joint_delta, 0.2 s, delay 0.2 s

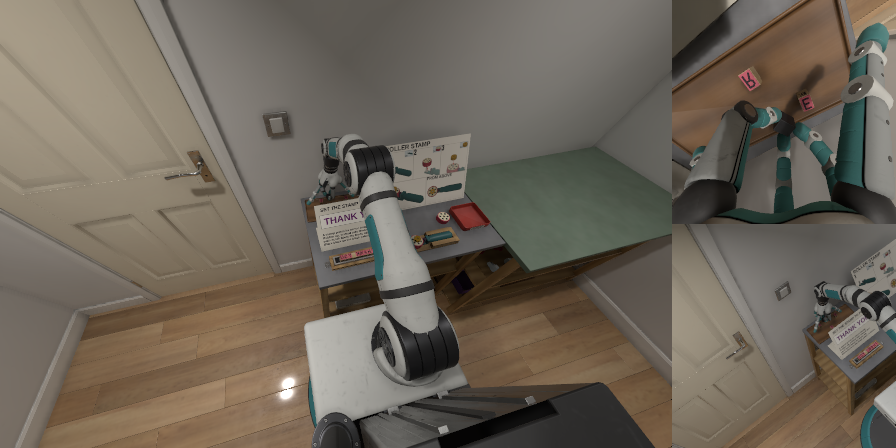R joints -1 60 61 5 59 -7, 749 32 54, -1 8 -100, 100 9 -1, 22, tips 0 -18 146, 105 -34 136, 11 15 146, -11 15 146, -106 -34 135. Torso joints 640. Base. Camera 16 170 818, 59 -14 -80, -23 -97 0

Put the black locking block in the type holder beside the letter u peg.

R492392559492566330496t500502499i503499497m499498499r501498499l501500501
